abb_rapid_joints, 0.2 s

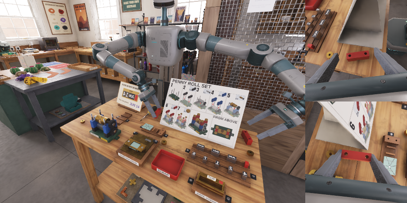R joints 83 7 -111 98 -100 40 0, 496 185 57, -4 49 -87, 100 8 0, 80. L joints 49 81 -80 45 -31 85 -123, 421 718 79, 22 -65 -72, -94 -33 1, 104. Torso joints 813. Base. Camera 1173 557 538, -76 -46 -46, -51 86 -1
T_ROB_R: MoveAbsJ [83.0,7.0,-110.6,98.4,-100.5,40.3,-0.1], vmax, fine, tool0;
T_ROB_R: g_MoveTo 79.6;
T_ROB_L: MoveAbsJ [48.9,81.1,-80.5,44.9,-30.9,85.2,-123.0], vmax, fine, tool0;
T_ROB_L: g_MoveTo 103.6;
Set_torso [813.3];
Set_base [0.0,0.0,0.0];

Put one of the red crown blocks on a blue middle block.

T_ROB_R: MoveAbsJ [88.1,11.0,-107.5,100.5,-92.6,42.4,-4.9], vmax, fine, tool0;
T_ROB_R: g_MoveTo 69.5;
T_ROB_L: MoveAbsJ [48.8,81.1,-80.5,45.0,-30.9,85.0,-123.0], vmax, fine, tool0;
Set_torso [814.1];
